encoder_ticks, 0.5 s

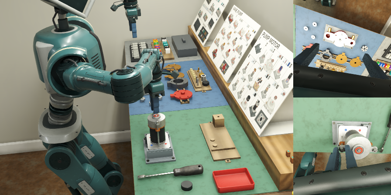R joints 107 60 -105 133 96 -85 -118, 328 -211 162, 0 0 -100, 17 -98 0, 16. L joints 0 116 18 120 -59 91 -146, 327 349 302, 0 0 -100, 0 100 0, 110. Torso joints 427. Base. Camera 153 -1460 845, 10 89 -45, 98 -15 -8
3266,2729,857,3563,3144,1086,704,16,2046,3373,2251,3411,1382,3082,390,110,427,0,0,2048

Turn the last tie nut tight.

3254,2730,871,3562,3144,1078,491,7,2047,3373,2251,3411,1382,3082,390,110,427,0,0,2048
